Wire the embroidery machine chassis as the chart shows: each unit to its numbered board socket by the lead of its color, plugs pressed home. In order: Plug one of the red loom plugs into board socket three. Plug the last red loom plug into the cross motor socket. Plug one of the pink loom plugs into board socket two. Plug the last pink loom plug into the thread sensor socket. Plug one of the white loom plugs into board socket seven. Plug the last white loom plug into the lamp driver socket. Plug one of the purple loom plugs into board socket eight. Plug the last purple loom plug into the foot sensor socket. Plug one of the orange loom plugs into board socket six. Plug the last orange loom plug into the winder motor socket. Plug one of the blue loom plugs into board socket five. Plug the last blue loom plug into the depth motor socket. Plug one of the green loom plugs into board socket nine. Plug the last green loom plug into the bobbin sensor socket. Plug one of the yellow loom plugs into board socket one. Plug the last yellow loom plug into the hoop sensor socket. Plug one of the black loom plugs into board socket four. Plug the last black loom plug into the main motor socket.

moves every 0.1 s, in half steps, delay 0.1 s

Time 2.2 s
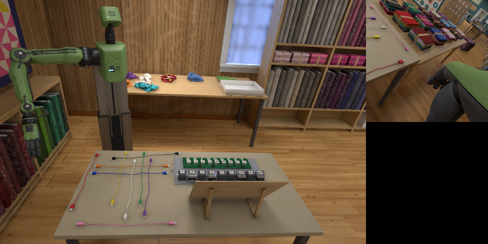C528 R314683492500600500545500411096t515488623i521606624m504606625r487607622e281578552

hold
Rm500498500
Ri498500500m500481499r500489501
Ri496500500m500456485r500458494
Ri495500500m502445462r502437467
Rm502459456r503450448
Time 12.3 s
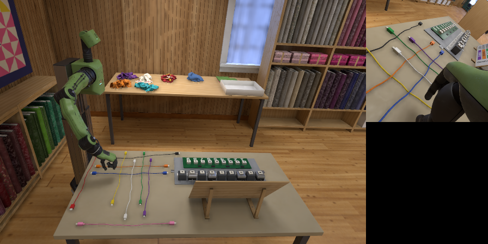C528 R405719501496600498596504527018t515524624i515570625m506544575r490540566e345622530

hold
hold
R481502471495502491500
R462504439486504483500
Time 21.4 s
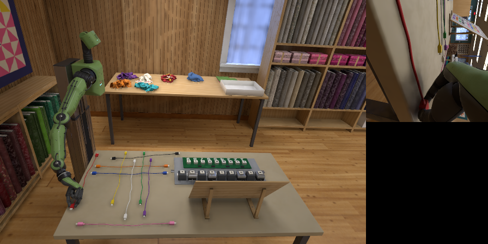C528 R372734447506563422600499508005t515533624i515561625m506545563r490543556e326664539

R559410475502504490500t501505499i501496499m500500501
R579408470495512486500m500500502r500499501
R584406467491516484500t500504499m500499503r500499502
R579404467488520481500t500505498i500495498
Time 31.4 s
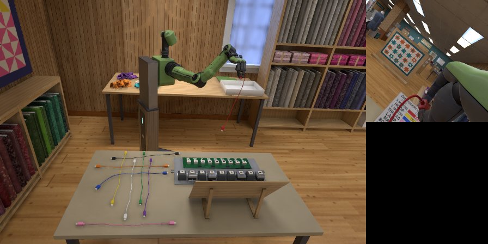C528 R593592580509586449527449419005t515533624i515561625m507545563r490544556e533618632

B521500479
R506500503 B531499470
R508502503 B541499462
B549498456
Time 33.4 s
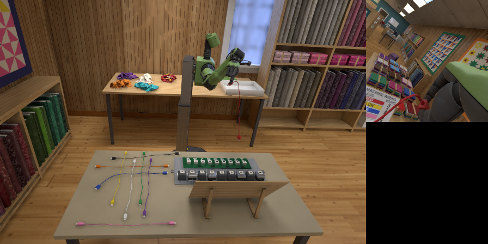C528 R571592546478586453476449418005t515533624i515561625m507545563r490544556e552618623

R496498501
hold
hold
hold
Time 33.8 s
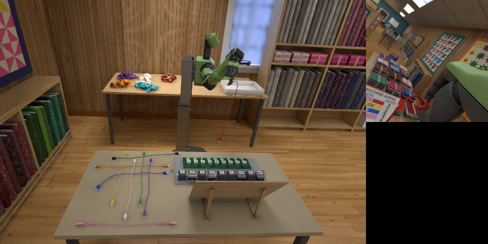C528 R571592546478586453476449418005t515533624i515561625m507545563r490544556e552618623

hold
B500500500
hold
hold
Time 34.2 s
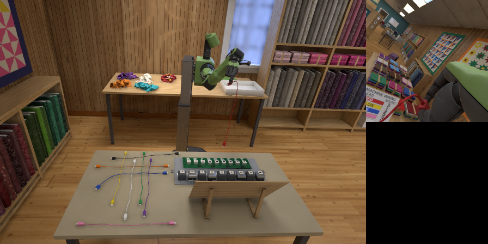C528 R570592546478586453476449418005t515533624i515561625m507545563r490544556e552618623

hold
hold
hold
hold
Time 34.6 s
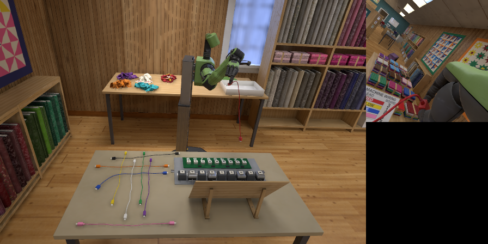C528 R571592546478586453476449418005t515533624i515561625m507545563r490544556e552618623

hold
hold
hold
hold
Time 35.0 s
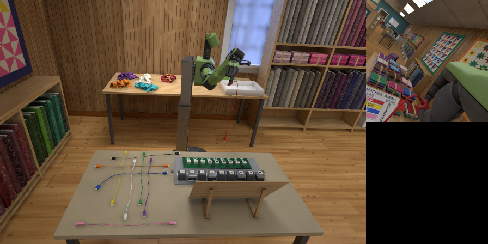C528 R571592546478586453476449418005t515533624i515561625m507545563r490544556e552618623

hold
R500506500e500508500
R500522500e500522500
R501540501e500536500
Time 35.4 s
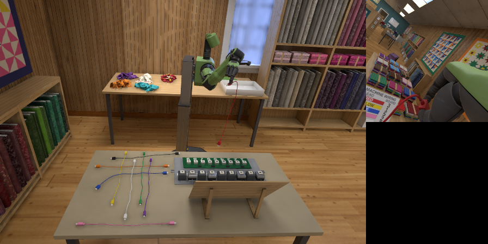C528 R571592546478586453476449418005t515533624i515561625m507545563r490544556e552619623

R500548503e500544500
R499550501e500546500
R499542501e500544500
R499528501e500534500
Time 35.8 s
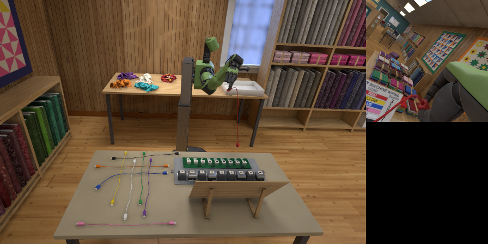C528 R571602546478586454475449417005t515533624i515561625m507545563r490544556e552628623

R500512503e500514500
R500500503
hold
hold
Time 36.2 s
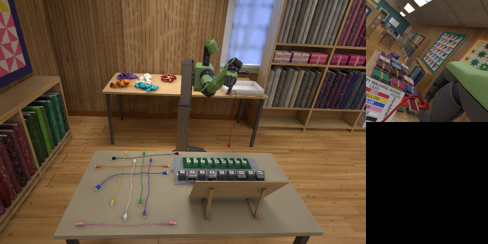C528 R571606546478586453476449418005t515533624i515561625m507545563r490544556e552632623

hold
hold
hold
hold
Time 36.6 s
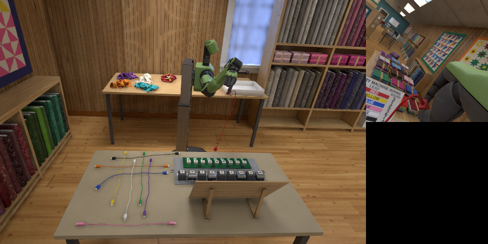C528 R571606546478586453476449418005t515533624i515561625m507545563r490544556e552632623

hold
hold
R500500500
hold
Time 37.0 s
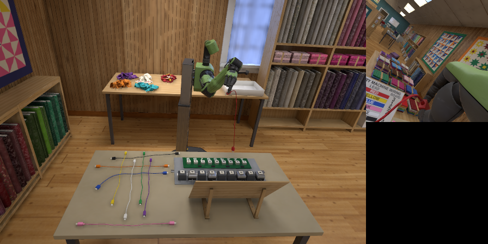C528 R571606546478586453476449418005t515533624i515561625m507545563r490544556e552632623

hold
hold
R502498511504494513500
R505498520509488527500t500510498i502490497
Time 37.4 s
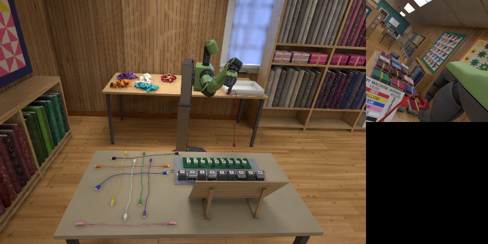C528 R571606546478586453476449418005t515533624i515561625m507545563r490544556e552632623

R508498529513484540500
R507498534516482546500
R510498537517480550500
R519498540515478551500
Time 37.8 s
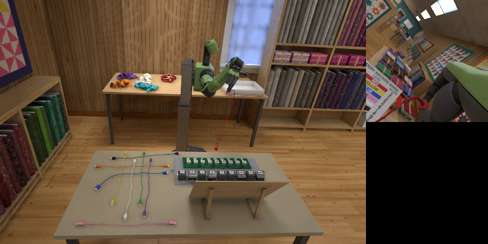C528 R571605552460581457499453412005t514533624i516561625m507545563r490544556e552633623

R542500548510476548500
R569504553503474541500
R596510558492474524500t501511496i501488496
R611520557483474502500t502514495i502486495
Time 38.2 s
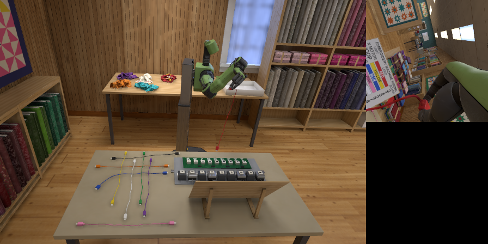C528 R579605561441566453531464412005t514533624i516561625m507545563r490544556e555635623

R616528559482474487500t502516494i502484494
R611534560482474475500t503518493i503482493
R608536563484476466500t503520492i503480492
R604540567488474461500t503522491i504478491
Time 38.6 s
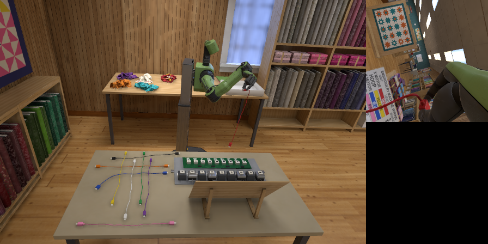C528 R605610574456561434544451425005t514534624i515561625m507545563r490544556e561642623

R600544571493472457500
R594550576499472455500
R585556579503474453500
R578562580507474455500
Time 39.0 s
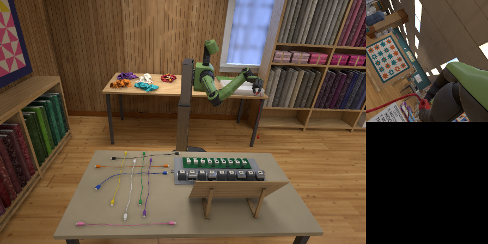C528 R627620589489564424540433437004t514534623i515561625m507545563r490544556e567650624

R567572580514474457500
R559584577518478458500
R545600565522482462500
R530612552526488470500
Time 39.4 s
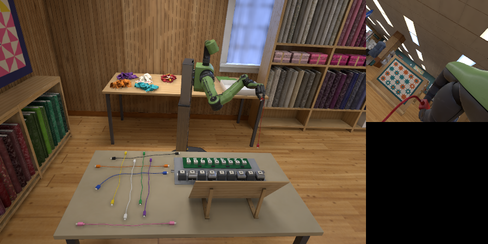C528 R643636606525568431528427438004t514534623i516561625m507545563r490544556e567659626

R509622527529500478500
R494626500527510485500
R481618465525522485500
R472602438523534481500
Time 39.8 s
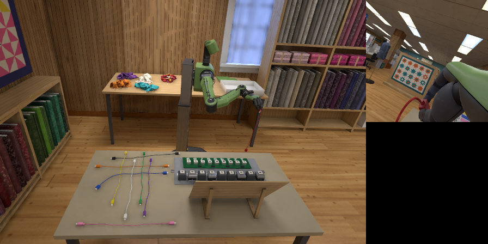C528 R646663613538574445517436425004t514534623i516561625m507545563r490544556e559663626

R467578418521544475500
R462556407516550474500
R456538407511552473500t504522492
R452528408508552473500
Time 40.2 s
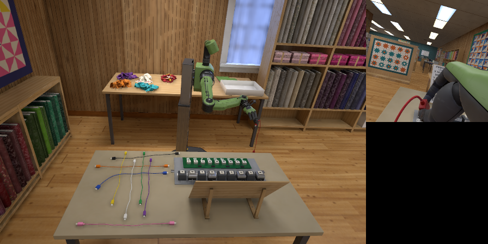C528 R639681596535576445481448417004t514534623i516561625m507545563r490544556e555664627

R448522409505552473500
R445518415502552473500
R440516422502552473500
R436518426501554475500
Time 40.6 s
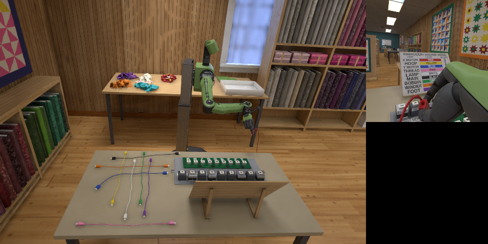C528 R628687576527572436441460430004t514534624i516561625m507545563r490544556e556667628

R431524436501554475500
R427528443501554477500
R425536452499554479500
R422542461499554479500
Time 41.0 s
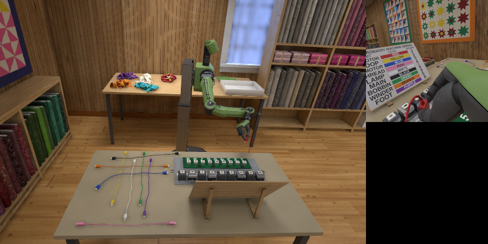C528 R613692561512569429412474460004t514534624i516561625m507545563r490544556e560670629

R422554472499554482500
R427566484499550484500
R451574494499532487500
R475570499499514493500
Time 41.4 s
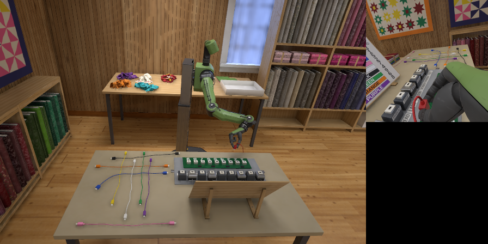C528 R596704554493569428401488498004t514534624i516561625m507545563r490544556e565674631

R490542501
R499514501t505519493i503481493
Rt504512496i502488496r500500499
Rt503509497i501491497
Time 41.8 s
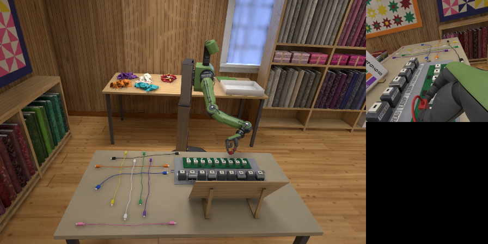C528 R592714553491569428400492504004t515534624i516561625m507545563r490544556e566678633

R500498500500500500500
hold
hold
hold
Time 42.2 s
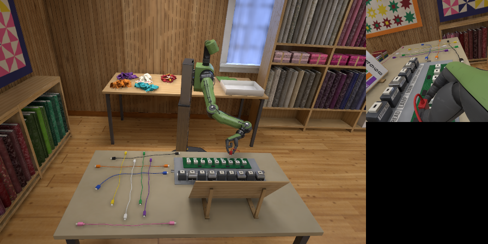C528 R592714554491569428400492504005t516533624i515561625m507545563r490543555e566678633

hold
hold
Rt500509497
hold
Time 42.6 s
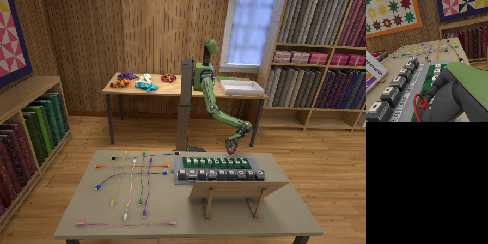C528 R592714554491569428400492504005t517533624i515561625m507545563r490543555e566678633

hold
R505518490501492499500
R509538480503486494500
R506546486502490493500t501511497i502489497r500500501
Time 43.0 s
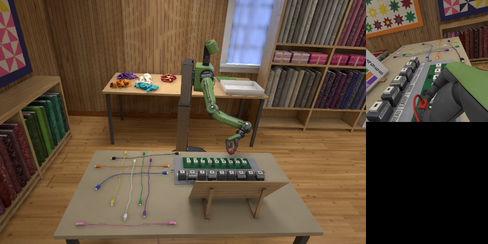C528 R593715553493569428400492501005t516533623i515561625m507545563r490543555e566678633

R503540494500494494500t501513496i502486496
R501524499t501511497i502489497
Rt500510498i501490497
R500500500
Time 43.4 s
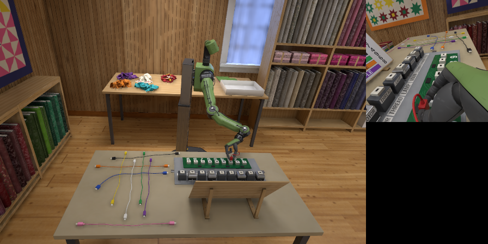C528 R594724551500570428400496496005t516533623i515561625m507545563r490544556e566681635

hold
Rt501510497
hold
hold
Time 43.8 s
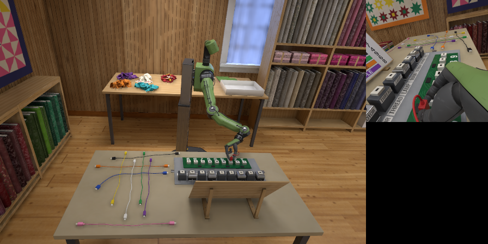C528 R594724550500570428400496496005t515533624i515561625m507545563r490544556e566681635

hold
hold
hold
hold
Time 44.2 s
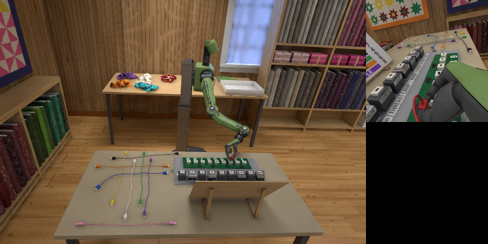C528 R594724551500570428400496496005t515533624i515561625m507545563r490544556e566681635

hold
hold
hold
hold
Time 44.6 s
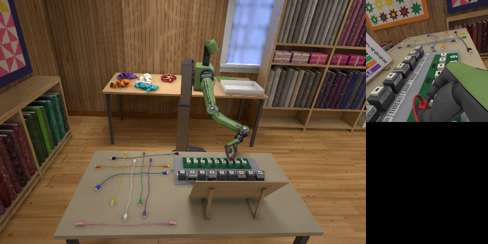C528 R594724550500570428400496496005t515533624i515561625m507545563r490544556e566681635

R501502501499502496500
R501504501496506493500
R501506501
R501508501
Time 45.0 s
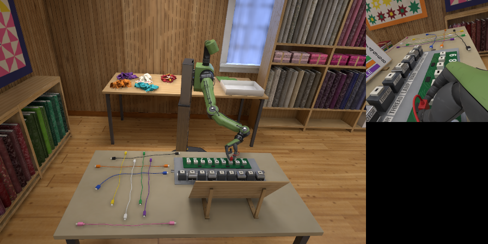C528 R594724551500569427400498498005t515533624i515561625m507545563r490544556e567681635

R503506503
R504504504500500500500
R505504506
R505502506t501510497i502489497
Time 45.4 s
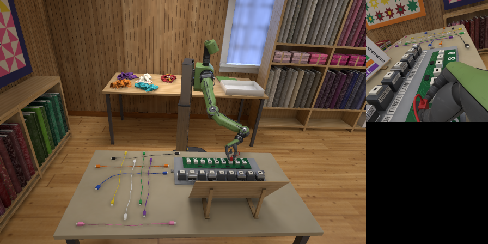C528 R594725551501569427400500498005t515533624i515561625m507545563r490544556e567681635

R505502506t501512496i502487496
R505502506500500500500t501510497i502489497
R501502504t501512496i502487496
R499502501t501514495i502484494
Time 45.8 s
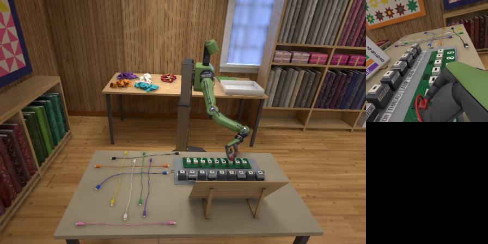C528 R595725552501569427400500498005t515534624i516562626m507545563r490544556e566682635

R497502497t501516494i502482493
R497504494501498501500t502519493i504479492
R499506493t502521492i504477491
R499508493500498500500
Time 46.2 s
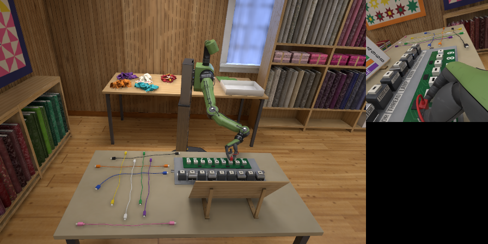C528 R595725552501569427400499498004t515534624i516561625m507545563r490544556e566682635

R499508496500496500500
R500510497
hold
hold
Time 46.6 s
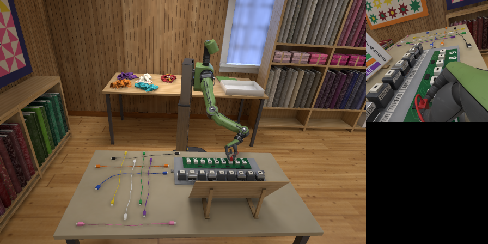C528 R594726551502568427400499496004t515534624i516561625m507545563r490544556e566682635

R500512497501498501500t503525490i505474489
R500514497501496501500t503530487i506469485
R500516497501496501500t503531486i506468484
R499518496504496502500
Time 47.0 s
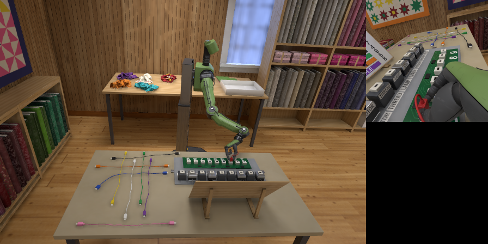C528 R594726551503569427400498494004t516534624i515561625m507545563r490544556e566682635

R499522496504496502500i506468484
R499524496501496501500
R499526496501494501500
R499522496503494503500
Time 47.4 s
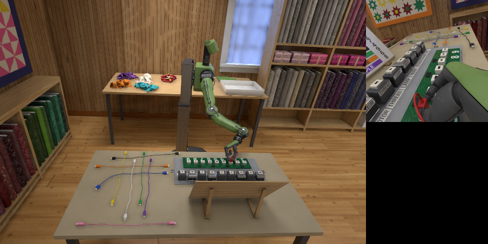C528 R594728551504569428400498492003t517535624i516561625m507545563r490544556e565683635

R499522496
hold
R499522496503500500500
hold
R499520496
R500510497501504499500t500523491i504475489m500500502r500499502
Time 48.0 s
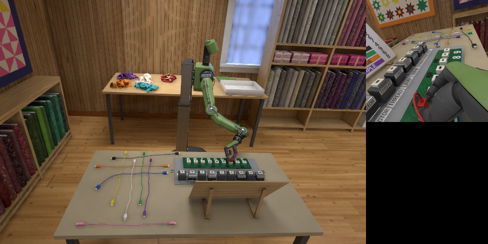C528 R594728551505569428401497489003t518535623i516561625m507545563r490544556e564683635

R500502497500510497500t498507498i500491497m499499507r500497506
R500502497t497494501i499504500r500499507
Rt499492501i500506500r500499506
Rt499492501i500506500m500500502r500499505
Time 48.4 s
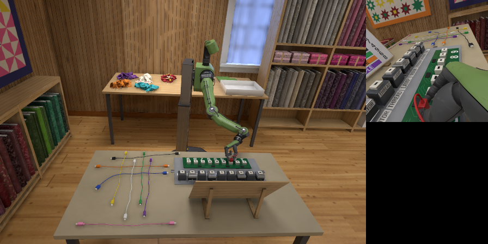C528 R595728551503569428400498494005t516533624i515562625m506544568r490541561e566682635

Rm500500502
Rt500499500i500501500m500500502
R500496503500502500500m500500502
R497490520501506504500m500500502
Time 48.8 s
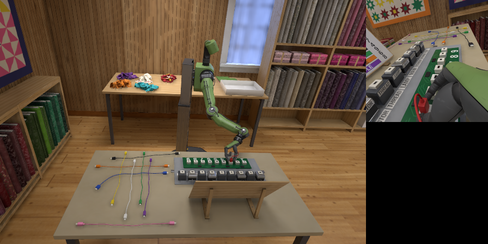C528 R594728551503569428400498494015t515526625i515568625m506544571r490540566e566682636

R490480539500510511500m500500502
R474466552492506521500
R464454556485496528500t500497500i499502500m500500501
R492458562484480521500
